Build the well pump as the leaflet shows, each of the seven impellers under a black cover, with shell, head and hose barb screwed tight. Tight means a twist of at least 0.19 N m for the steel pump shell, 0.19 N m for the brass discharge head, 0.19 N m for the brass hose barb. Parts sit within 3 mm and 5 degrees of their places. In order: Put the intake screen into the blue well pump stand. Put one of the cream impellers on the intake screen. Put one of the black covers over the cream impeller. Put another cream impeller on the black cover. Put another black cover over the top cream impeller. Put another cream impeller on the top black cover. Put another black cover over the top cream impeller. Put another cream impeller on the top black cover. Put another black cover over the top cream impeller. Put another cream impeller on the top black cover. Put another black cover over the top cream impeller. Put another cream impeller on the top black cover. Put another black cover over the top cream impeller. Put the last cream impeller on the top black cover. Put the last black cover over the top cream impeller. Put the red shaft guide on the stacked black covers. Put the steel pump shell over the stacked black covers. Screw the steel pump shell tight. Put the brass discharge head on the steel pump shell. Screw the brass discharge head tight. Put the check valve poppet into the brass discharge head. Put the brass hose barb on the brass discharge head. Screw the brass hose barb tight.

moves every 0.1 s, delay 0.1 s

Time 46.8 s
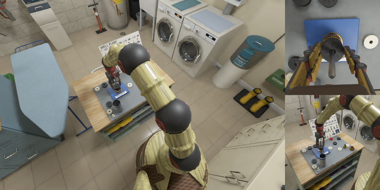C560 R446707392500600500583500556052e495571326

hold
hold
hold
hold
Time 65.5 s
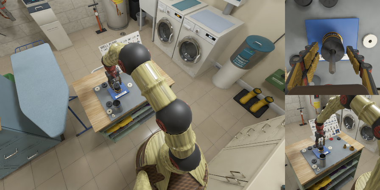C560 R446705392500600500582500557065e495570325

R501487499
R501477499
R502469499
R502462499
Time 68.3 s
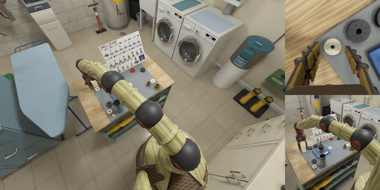C560 R397720398500600500600500508057e468609331

R502511499
R501506499
hold
hold
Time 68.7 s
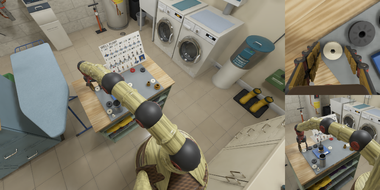C560 R397725398500600500600500508057e467613331

R502498499501500501477
hold
R502498499500500500500
hold
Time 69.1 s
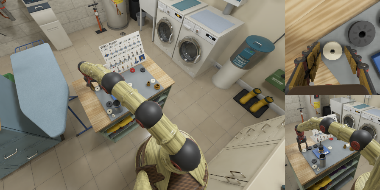C560 R397725398500600500600500508057e467612331

hold
hold
hold
hold
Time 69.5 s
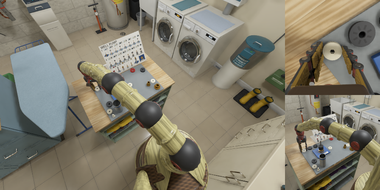C560 R397725399500600500600500508043e467613331

hold
hold
hold
hold
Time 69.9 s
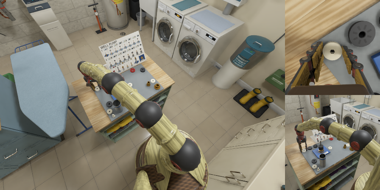C560 R397725399500600500600500508043e467613331

hold
hold
R502498498
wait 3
R502493499
R503486499
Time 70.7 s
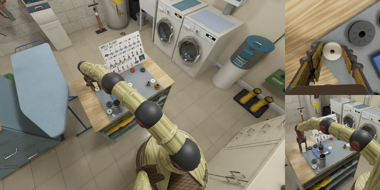C560 R397725398500600500600500508043e467613331

R504470499
R507456498
R514447497
R522447496
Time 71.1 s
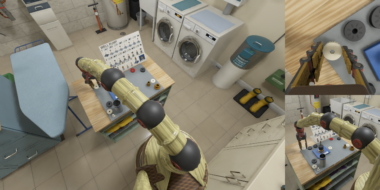C560 R399713398499600501600501508043e470604330

R530449496
R536453495499499499500
R541457495
R544462494
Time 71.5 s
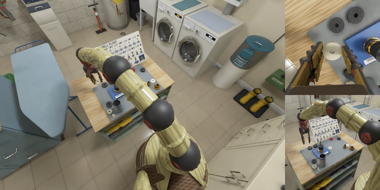C560 R411693396499600501600501509043e478584326

R547466495
R550470494
R553476494500499499500
R553484493
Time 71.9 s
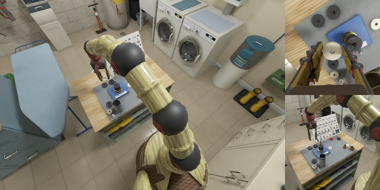C560 R430680394499600500600501509043e490567321

R544497495
R531507496
R516511498
R506507499
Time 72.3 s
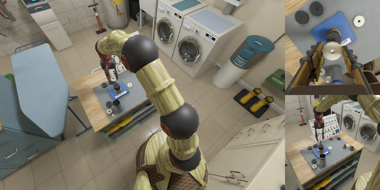C560 R444679393499600500600501510043e499558318

hold
hold
hold
hold
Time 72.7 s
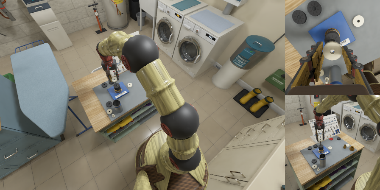C560 R446681392500600500600500510043e500559318

R501502500
R501506501
R501508501
R501506500
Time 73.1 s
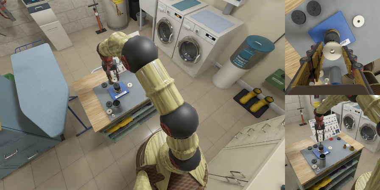C560 R446683393500600500600500510043e500559319

R501504499
R502506498
R502516498
R502526499
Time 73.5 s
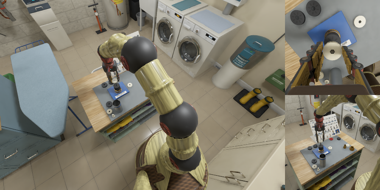C560 R446687393500600501600500510043e499561320

R502532499
R502531499
R502521498
R502510498500500500514
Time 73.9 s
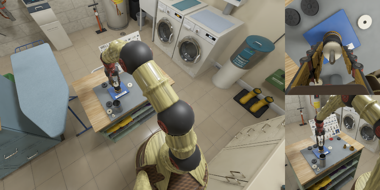C560 R446700392500600500600500510043e497567323

hold
R502499499
Re496501505
hold
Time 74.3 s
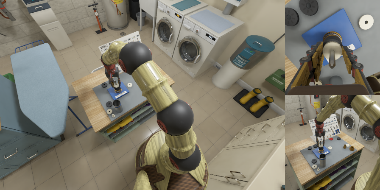C560 R446701392500600500600500510043e496568324

hold
hold
hold
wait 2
R501493499
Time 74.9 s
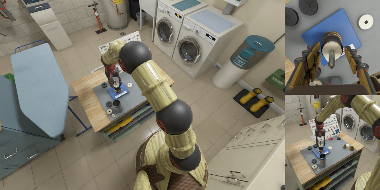C560 R446701392500600500600500510057e496568324

R501487499
R501476499
R500470496500499500508
R494472483500497500500
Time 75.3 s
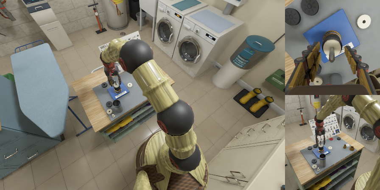C560 R446695392500600500600500510057e497565323

R486483467500495500500
R481501457500494500500
R479515455500493500500
R481527456499493500500
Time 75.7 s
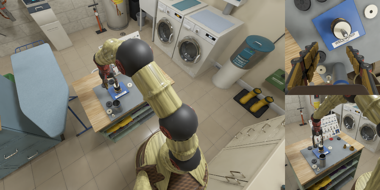C560 R439691379500600500599500517065e496559315

R482531460500493500500
R484535463500494501500
R486536466500494501500
R491534475499493501500
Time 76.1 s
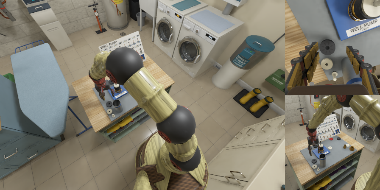C560 R432705363500600501596500526065e489563311

R495529486499494500500
R498518495500496501500
R501508498
hold
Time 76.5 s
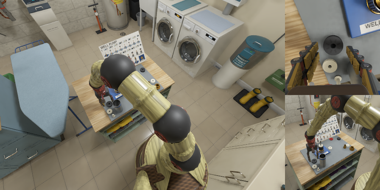C560 R430717358500600500594500533065e483569311

hold
R501498499
hold
hold
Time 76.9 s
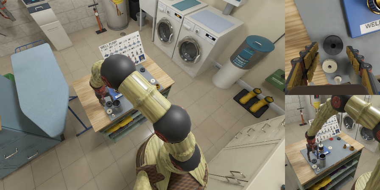C560 R429717358500600500594500533065e483569311

hold
hold
R501498500
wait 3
R501503499
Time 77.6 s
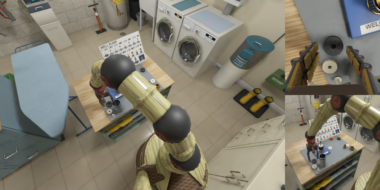C560 R429717358500600500594500533065e483569311

R502509500
R502514500
R502515501500500500500
R502512500
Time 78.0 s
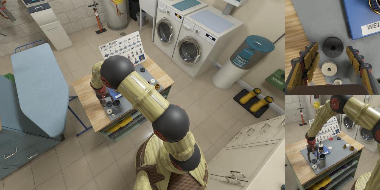C560 R430721359500600500594500533065e482572313

R502507499
hold
hold
R501498499500500500478
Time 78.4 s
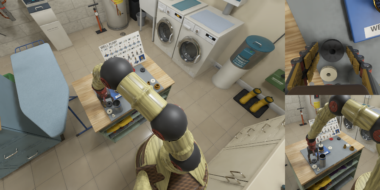C560 R430725359500600500594500533065e481574314

hold
hold
hold
hold
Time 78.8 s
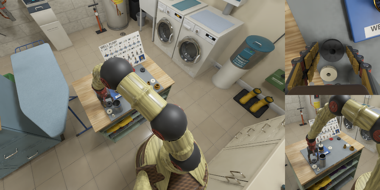C560 R430725359500600500594500533061e481574314

hold
hold
hold
hold
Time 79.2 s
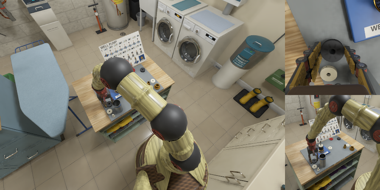C560 R430725359500600500594500533052e481574314

hold
hold
hold
R501493499
R501486500
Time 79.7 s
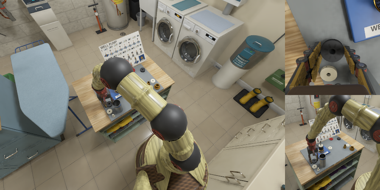C560 R430725359500600500594500533052e481574314

R502470502500498500500
R504456504500495500500
R505445510500494500500
R509444515500494500500
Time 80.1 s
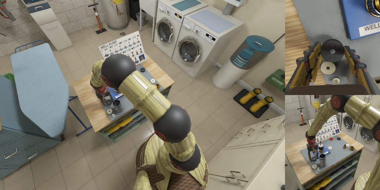C560 R431714359500600500593500536052e485568311

R512446522500494499500
R514449528500494499500
R516453534500494499500
R519457538500494500500
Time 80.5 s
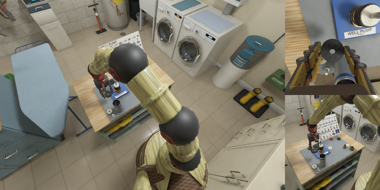C560 R434693368500600500590500545052e493558310

R521463543500494500500
R522473544500494499500
R519490538501494499500
R514505527501495500500
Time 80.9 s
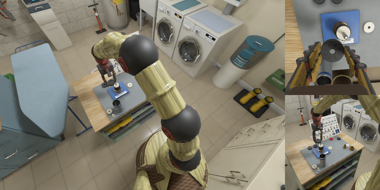C560 R442678385500600499585501552052e499556314

R507509513501497500500
R503505503
hold
hold
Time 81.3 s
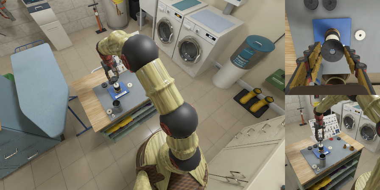C560 R446681392500600500583500556052e500559318

hold
hold
hold
hold
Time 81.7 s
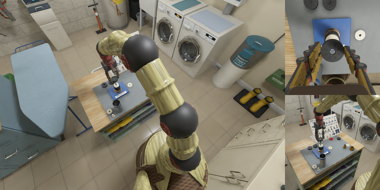C560 R446681393500600500583500556052e500558318

R501502499
R501506499
R502507499
R502505499
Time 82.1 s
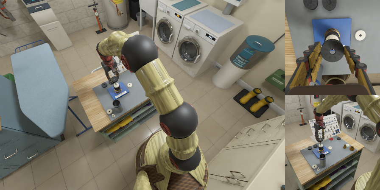C560 R445682393500600500583500556052e499559319

R502505499
R501507499
R501516499
R501526498
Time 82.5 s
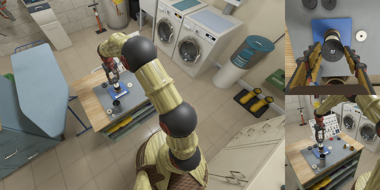C560 R446686393500600500583500556052e499560320

R501532498
R501530500
R501519499
R502509499501500501513
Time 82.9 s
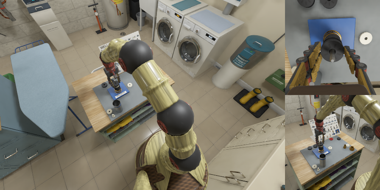C560 R446698392500600500583500556052e496566323

hold
R502499499500500500500
R501498499
hold
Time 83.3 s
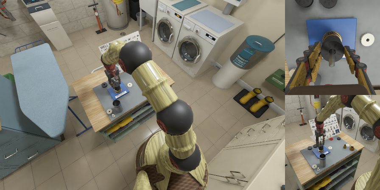C560 R446701392500600500583500556052e496568324

hold
hold
hold
hold
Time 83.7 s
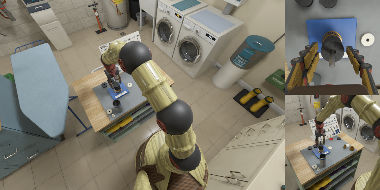C560 R446701392500600500583500556065e496568324

hold
R501494499
R501488499
R501477499
R501468498500499500492
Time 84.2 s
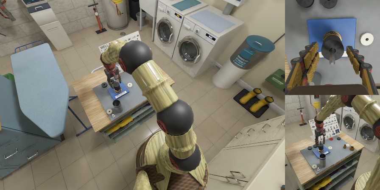C560 R446698392500600500583500556065e496567323

R500457494500496500500
R499454487500493500500
R494460474500491500500
R491474461500491500500
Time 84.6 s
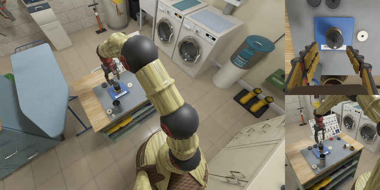C560 R445684390500600500580500561065e499558317

R488493453500491499500
R488507452499491499500
R489518453499491500500
R490523456499491500500
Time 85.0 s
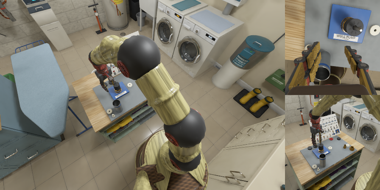C560 R439681371500600501570499572057e499552308

R490527458499491500500
R490531460499491501500
R491535463500491501500
R493537466500491501500
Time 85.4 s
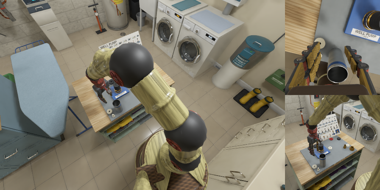C560 R435693354500600500560500580057e495553302

R494540471500491500500
R495542476500491500500
R497538484499491501500
R499529492499492501500
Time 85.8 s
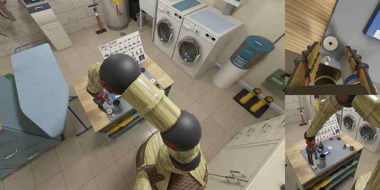C560 R432711343501600500549499587057e487560302

R501516497500495501500
R501507498
hold
hold
